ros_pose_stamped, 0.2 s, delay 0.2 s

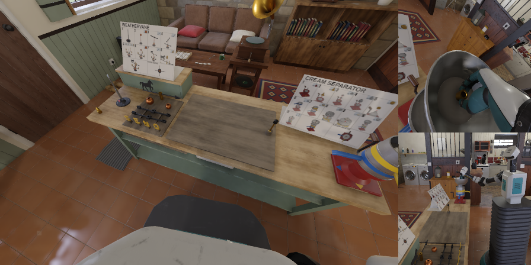R 421 -748 294, 1 -1 -100, 17 -98 1, 16, tips 10 30 124, 23 61 126, 7 62 125, -10 43 56, -22 42 51. Base. Camera 84 5 677, 59 11 -80, 17 -99 -1
pose: {position: {x: 0.4214, y: -0.7480, z: 0.2943}, orientation: {x: 0.996, y: 0.087, z: 0.002, w: 0.004}}
gripper: {position: 0.0161}
thumb: {thumb_x: 0.0104, thumb_y: 0.0303, thumb_z: 0.1237}
index: {index_x: 0.0229, index_y: 0.0607, index_z: 0.1257}
middle: {middle_x: 0.0069, middle_y: 0.0620, middle_z: 0.1249}
ring: {ring_x: -0.0100, ring_y: 0.0426, ring_z: 0.0558}
little: {little_x: -0.0218, little_y: 0.0420, little_z: 0.0512}
base: {forward: 0.0000, left: 0.0000, turn_left: 0.000}

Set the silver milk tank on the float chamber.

pose: {position: {x: 0.4450, y: -0.7098, z: 0.2848}, orientation: {x: 0.996, y: 0.087, z: 0.012, w: 0.026}}
gripper: {position: 0.0011}
thumb: {thumb_x: 0.0201, thumb_y: 0.0632, thumb_z: 0.1098}
index: {index_x: 0.0200, index_y: 0.0408, index_z: 0.1171}
middle: {middle_x: 0.0057, middle_y: 0.0463, middle_z: 0.1170}
ring: {ring_x: -0.0104, ring_y: 0.0421, ring_z: 0.0563}
little: {little_x: -0.0214, little_y: 0.0420, little_z: 0.0512}
